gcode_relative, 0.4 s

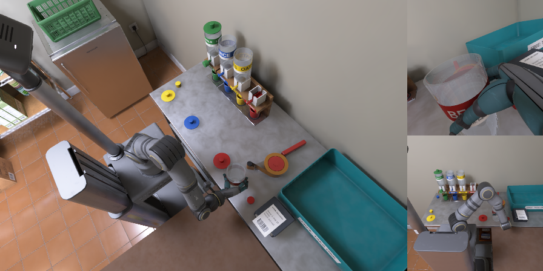R 312 -282 110, 66 58 -48, 66 -75 0, 81, tips 13 -8 104, 18 88 105, 3 85 105. Base. Camera 133 -492 1082, 17 42 -89, 81 -58 -12

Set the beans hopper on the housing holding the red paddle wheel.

G91 G1 X46.9 Y33.5 Z57.4 A0.0 B0.0 C0.0 S65.2
M100 (index) -0.7 -1.1 -0.1
